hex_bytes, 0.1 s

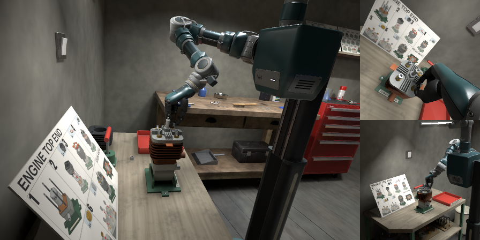R 7 237 711, 1 100 0, -97 1 -26, 2, tips 15 34 124, 17 57 126, 6 45 63, -10 43 56, -22 41 51. Base. Camera 1265, 4 30 95, 99 -12 0

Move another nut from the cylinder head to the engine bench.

7FF8007EA8048007F4FFF800800800800800800800800800800800800800800800800800800
